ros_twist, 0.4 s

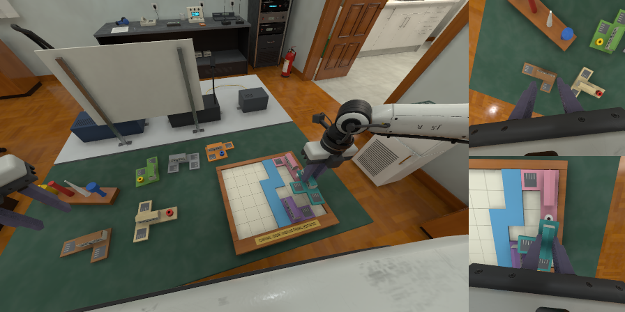R 386 -321 866, 1 0 -100, -4 -100 0, 23. L 349 410 948, 0 0 -100, 61 -79 0, 46. Base. Camera 145 -13 1339, 62 -11 -77, -17 -99 0

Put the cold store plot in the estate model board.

right_twist: {linear: {x: -0.051, y: -0.012, z: -0.067}, angular: {x: -0.01, y: 0.00, z: 0.25}}
right_gripper: {position: 0.001}
left_twist: {linear: {x: 0.000, y: 0.000, z: 0.000}, angular: {x: 0.00, y: 0.00, z: 0.00}}
left_gripper: {position: 0.046}
cmd_vel: {linear: {x: 0.000, y: 0.000}, angular: {z: 0.000}}
